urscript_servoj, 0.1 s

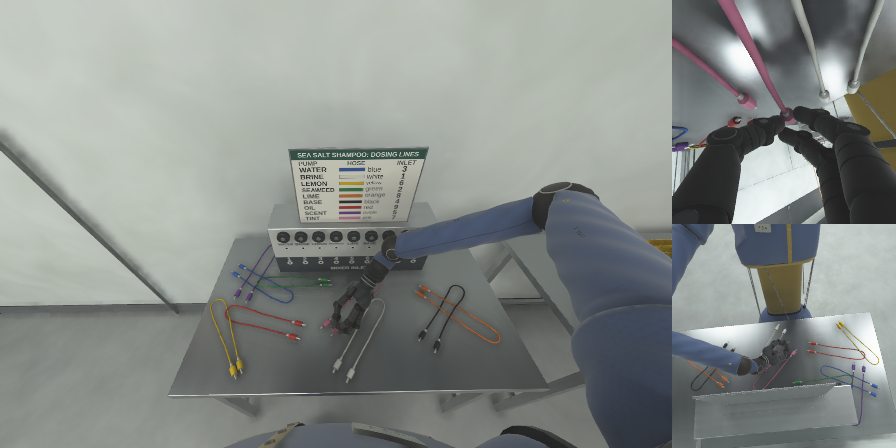R joints 79 35 -123 104 -32 30 -46, 490 -15 916, -53 59 -61, -83 -49 26, 0, tips 0 -10 175, 15 20 178, -15 3 175. Torso joints 927. Base. Camera 140 -8 1748, 73 -1 -68, -1 -100 0
servoj([1.3757, 0.6175, -2.1532, 1.8138, -0.5508, 0.5291, -0.7947])
rq_move(255)
set_thumb([0.000, -0.010, 0.175])
set_index([0.015, 0.020, 0.178])
set_middle([-0.015, 0.003, 0.175])
set_torso([0.927])
set_base([0.000, 0.000, 0.0000])

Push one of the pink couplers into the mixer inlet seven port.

servoj([1.3728, 0.6287, -2.1469, 1.8228, -0.5456, 0.5204, -0.7831])
set_thumb([0.000, -0.002, 0.172])
set_index([0.015, 0.007, 0.174])
set_middle([-0.015, 0.000, 0.174])
set_base([0.000, 0.000, -0.0001])
